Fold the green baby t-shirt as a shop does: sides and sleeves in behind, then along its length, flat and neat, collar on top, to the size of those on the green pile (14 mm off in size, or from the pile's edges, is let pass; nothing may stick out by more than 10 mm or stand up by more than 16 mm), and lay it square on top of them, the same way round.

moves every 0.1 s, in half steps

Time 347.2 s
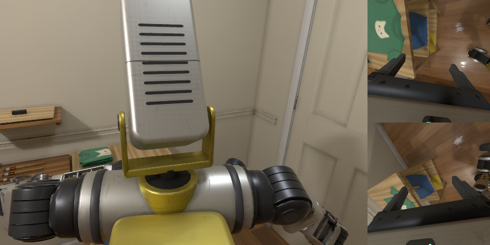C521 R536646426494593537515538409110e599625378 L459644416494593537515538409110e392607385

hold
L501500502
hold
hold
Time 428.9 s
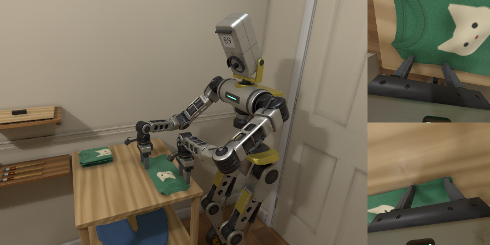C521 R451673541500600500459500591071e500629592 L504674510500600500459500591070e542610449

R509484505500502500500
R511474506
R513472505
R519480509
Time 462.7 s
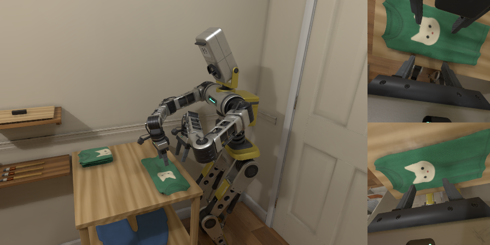C521 R479656519518598509456500590066e479605585 L498656528475596488456500590066e523609464

R500536500e500538500 L500538500e500538500
R500536500e500536500 L500536500e500538500
R500536500e500536500 L500536500e500536500
R500528500e498532501 L500528500e497532499
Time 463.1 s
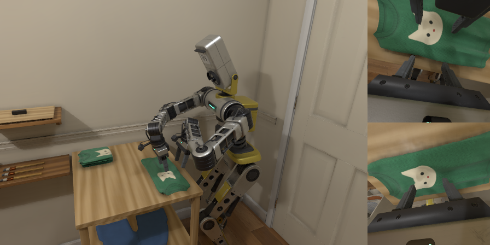C521 R479664519519598509457500590066e479614585 L498664528475596488456500590066e523617464

R500514500e497520499 L500514500e496520500
hold
hold
hold
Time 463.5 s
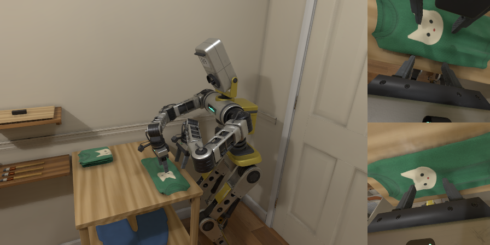C521 R479664519518598509457500590066e479616585 L498664528475596488456500590066e522619464

hold
R494504501 L494502501
R489504500 L487504499
R484506503500502500500 L480506500500502500500
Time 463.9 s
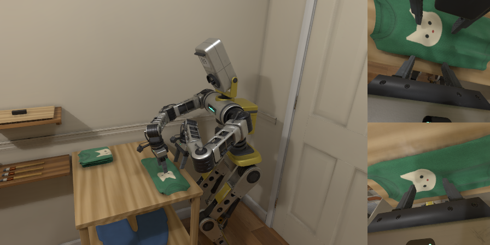C521 R477665519519598509457500590066e479616585 L496665528475596488456500590066e522619464

R477508503 L476508500
R474510505 L471508499500502500500
R476510504500502500500 L471510499
R480510504 L476510500
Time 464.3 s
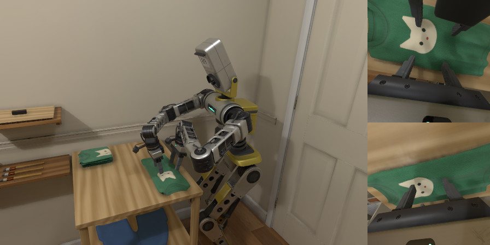C521 R472667520519598509458500591066e479616585 L490667528475596488457500590066e521620465

R486510502 L483510501
R492512501 L489510500
R498514501 L496512500
R500514500 L497514499
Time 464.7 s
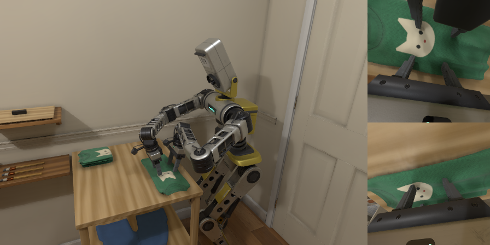C521 R471669520519598509458500591066e479617585 L488669528475596488457500591066e521621465

R498514501 L497516499500502500500
R500514500 L499514498
R500514500 L500512500
R500510500 L498510501
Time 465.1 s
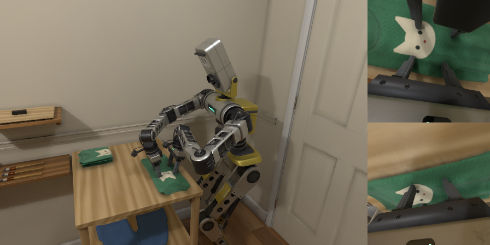C521 R471673520519598509458500591066e479618585 L488673528475596488458500591066e522622465

R500506500 L498508501
hold
R500502500
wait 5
R500502500 L500502500
R500504500 L500504500
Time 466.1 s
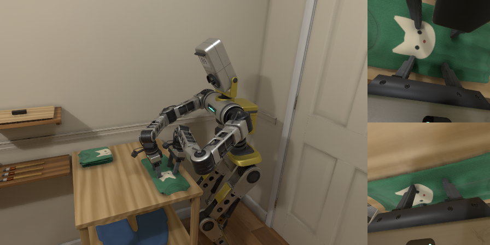C521 R471673520519598509458500591066e479619585 L488673528475596488458500591066e522622465

R500506500 L499506498
hold
R500504500 L497506499
R500506500
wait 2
R501506502 L500508500
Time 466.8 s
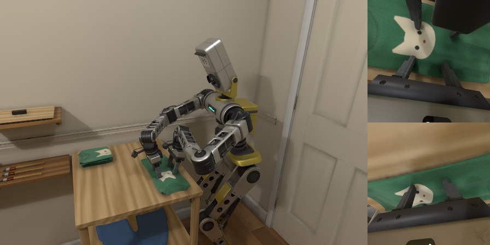C521 R471674520518598509458500591066e480619585 L488673528475596489458500591066e522623465

hold
R500506500
hold
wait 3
R500506500500500500490 L499508498500500500490
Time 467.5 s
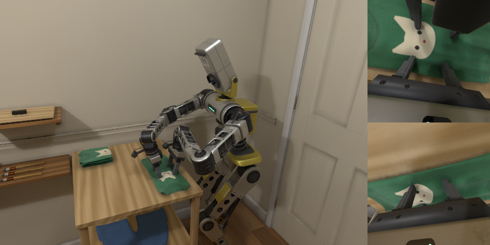C521 R471674520518598509458500591066e480619585 L488673528475596488458500591066e522623465

L499508498500500500490
hold
hold
R501506502501500497492 L500508500499500498492
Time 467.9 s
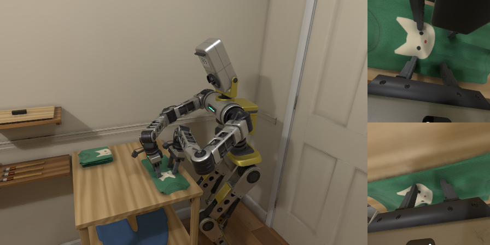C521 R471674520518598508458500591049e480619585 L488673528474596488458500591049e522623465

hold
R500508500500500500491 L500508500502500499492
hold
R500506500500500500492 L499508498500500500490
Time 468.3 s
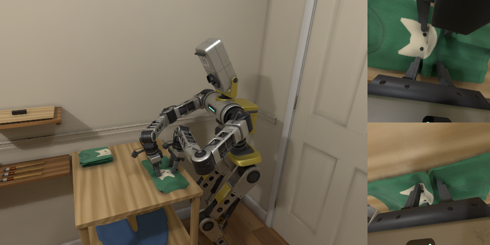C521 R471674520518598508458500591032e480619585 L487673528474596489458500591031e522623465

L499508498499500498490
R498506501502500499491 L499508498499500498493
hold
R500508500500500500492 L502508499500498500490
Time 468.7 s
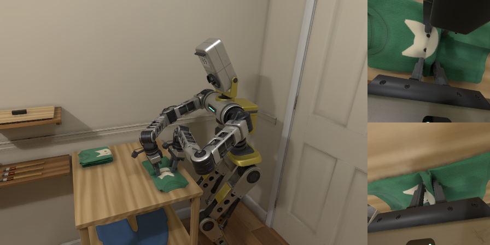C521 R471674520519598509458500591016e480619584 L487673528475596488458500591015e522623465

L500508500500498500490
R499506503500502500492 L500508500499500498493
hold
L501510497502500499495
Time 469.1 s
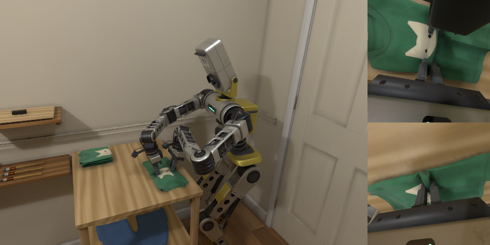C521 R471674520518598508458500591009e479619585 L487673528475596488458500591007e522623466

L501508497502500499495
hold
L502508499499500498500
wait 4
R500508500 L502510499
hold
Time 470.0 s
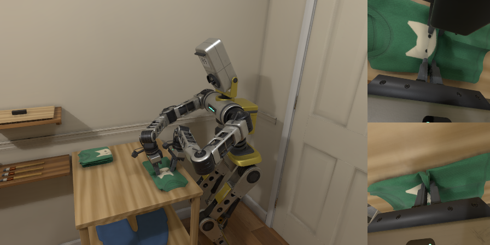C521 R471674520518598508458500591009e480619585 L487673528474596488458500591007e522623465

hold
R498506501
hold
hold
hold
R500508500 L502508499
hold
hold
R498506501 L501510497
hold
L502508499
hold
R500508500
hold
hold
R498506501
hold
hold
hold
hold
R500508500
hold
hold
R498506501
hold
hold
hold
R500508500
hold
hold
hold
R498506501
hold
hold
hold
R500508500
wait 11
R498506501
hold
R500504500 L502506499
L502504499
R498500501 L502502499
R498496501 L502498499
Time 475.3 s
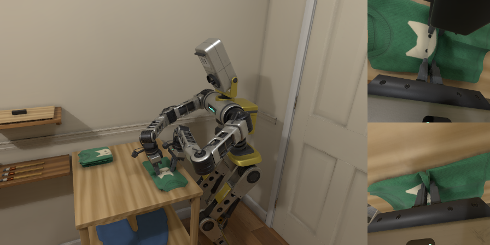C521 R471673520519598509458500591009e480619585 L487673528475596488458500591007e522623465

R500492500 L500492500
R500486500 L499486498
R500482500 L500482500
R500478500 L500478500
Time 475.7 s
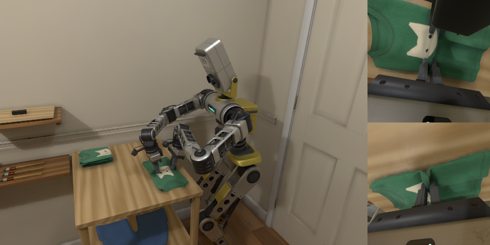C521 R471671520519598509458500591008e479618585 L488671528475596488458500591007e522622465

R500476500 L500476500
R500474500 L500476500
R500474500 L500474500
R500476500 L500476500
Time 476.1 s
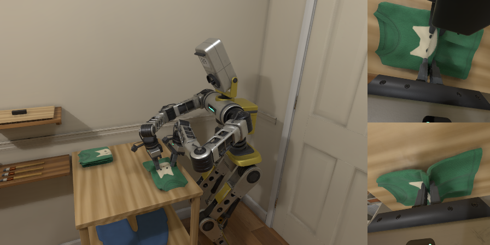C521 R471666520518598509458500591008e478616585 L488666528475596488458500591007e521619465

R500480500 L500480500
R500486500 L500486500
R500490500 L498490501
hold
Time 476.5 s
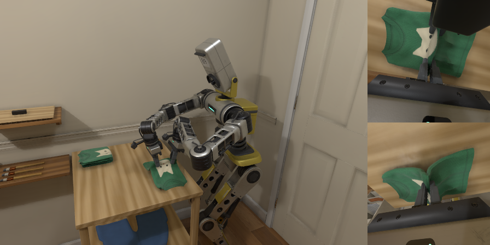C521 R471661520519598509458500591008e478614585 L487661528475596488458500591007e520618465

L500498500
R500500500
hold
hold
R500494500 L500494500
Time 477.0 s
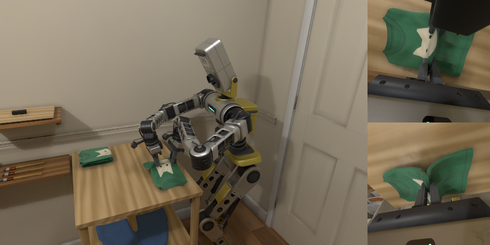C521 R471661520519598509458500591008e478614585 L487661528475596488458500591007e520617465

R500486500 L500486500
R500478500e497482499 L500480500e495478498
R500476500e496476500 L500476500e493466499
R500474500e496472500 L500474500e493464499
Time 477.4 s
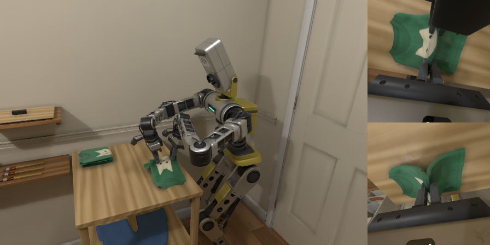C521 R471656520519598509458500591008e477610585 L488656528475596488458500591007e519613465

R500472500e496474500 L500472500e497472497
R500470500e497474499 L500470500e497468497
R500468500e497468499 L500468500e496458500
R500466500 L501466502e496464500
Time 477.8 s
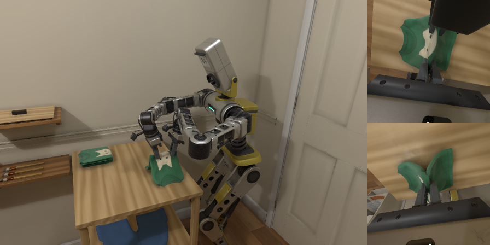C521 R471649520518598509458500591008e477604585 L488649528475596488458500591007e518605465

R500466500499500498500 L500466500e498472501
R500466500 L500466500
R500466500e500488500 L500466500e500468500
R502468499e500472496 L500470500e503462501
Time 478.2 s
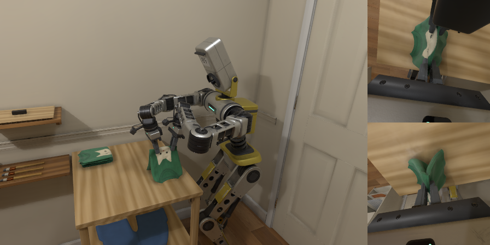C521 R471642520519598508458501591008e477600585 L488642528475596488458500591007e518599465

R500466500e504462498 L500468500e500466500
R500466500e503466497 L500468500
R500472500e504470498 L500470500
R500474500 L500474500e503476501
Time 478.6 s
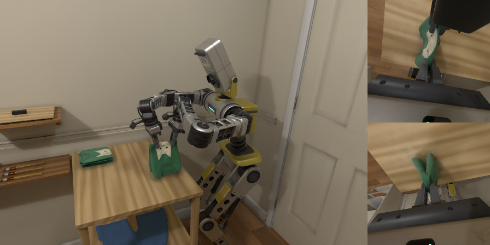C521 R471635520519598508458500591008e477592585 L488635528475596488458500591007e518593465

R500476500500498500500 L501476502e503474501
R500478500 L500478500e504474500
R500482500 L500482500e506474499
hold
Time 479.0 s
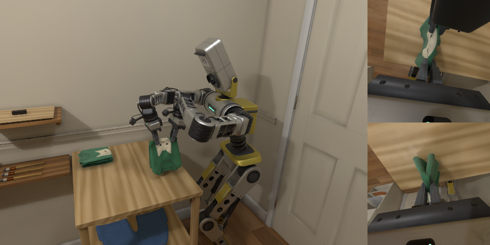C521 R471631520519598509458500591008e478589584 L488631528475596488458500591007e519587465

L500498500
R500500500
hold
hold
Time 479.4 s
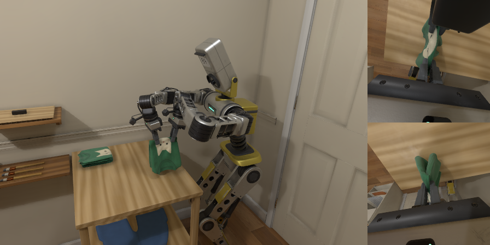C521 R471631520519598509457500591008e478589584 L488631528475596488458500591007e519587465

hold
hold
hold
hold
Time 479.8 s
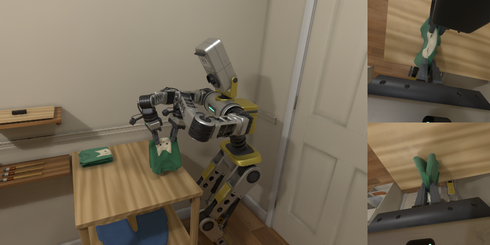C521 R471631520519598509458500591008e478589584 L488631528475596488458500591007e519587465

hold
hold
hold
hold
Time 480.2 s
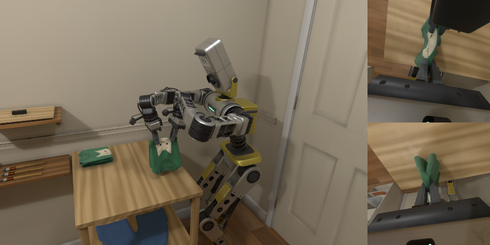C521 R471631520519598509458500591008e478589584 L488631528475596488458500591007e519587465

hold
hold
hold
hold
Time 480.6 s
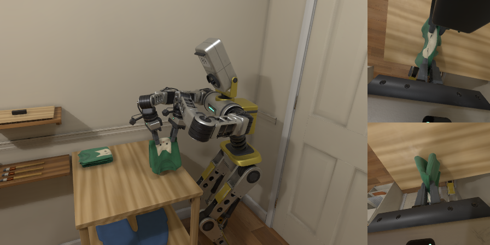C521 R471631520519598509458500591008e478589584 L488631528475596488458500591007e519587465

hold
hold
hold
hold
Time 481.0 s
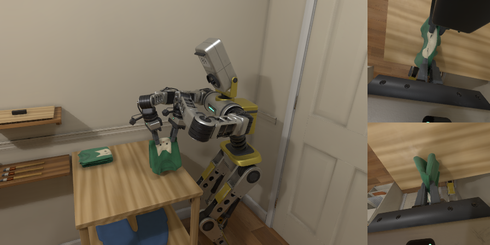C521 R471631520519598509458500591008e478589584 L488631528475596488458500591007e519587465

hold
hold
hold
hold
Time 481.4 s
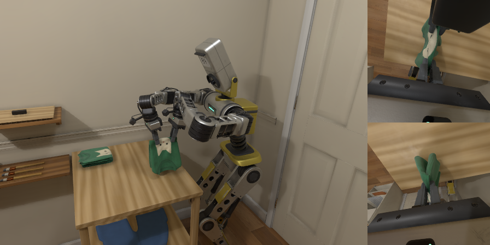C521 R471631520519598509458500591008e478589584 L488631528475596488458500591007e519587465

hold
R498498501500502500500 L497498499
R496498500500504500500 L497498497498502501500
R493498499497508499500 L496498495497506499500
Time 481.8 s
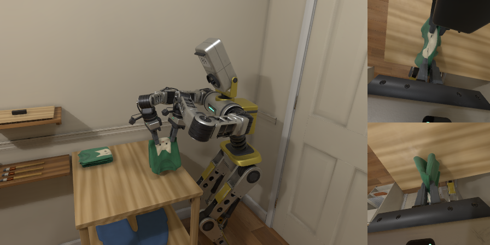C521 R470630520519598508459500591008e478589584 L487631528475596488459500591007e519587465

R493498499496508500500 L493498494497508499500
R488496498495510498500 L491496493495510498500
R486496497495512498500 L490494491493512499500
R484496498492514497500 L486494488493514499500
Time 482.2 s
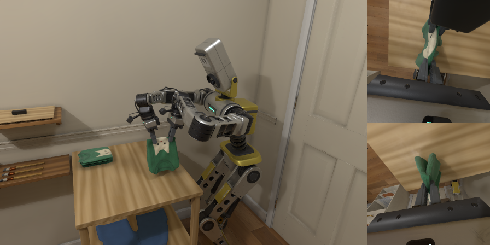C521 R468630520521598503466504594008e477589586 L485630526475596486466505594007e519586465

R481494497492516497500 L484494487493514499500
R479494496492516497500 L482494488492516497500
R479494496490516498500 L481494486490518498500
R477494497488518498500 L480494485489518500500e504484500
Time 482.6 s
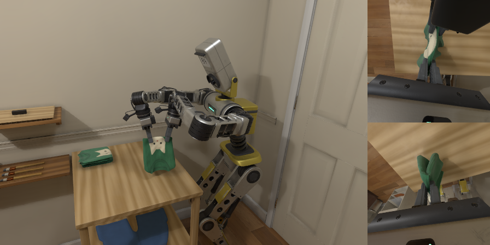C521 R464628519523597494478511597008e475590589 L482628523475595483478511597007e519586465

R477494497489520500500 L478492484489518500500e509472500
R476494495489520500500 L478492484488520498500e505478502
R476494495488518498500 L478494484488520498500
R476494495488516498500 L476494484489518500500
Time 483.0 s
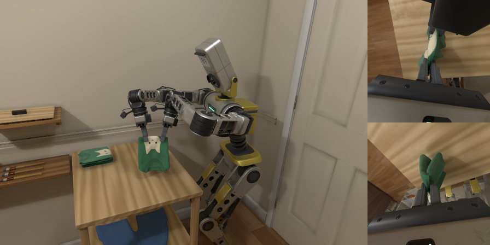C521 R458627518521596481494521598008e473590593 L476627519472594479493520598007e520582465

R473494494489518500500 L476496484489518500500
R473494492487518501500 L472494481487518501500
R468494492487518501500 L470494480486518502500
R462494493486518502500 L463494479484518503500
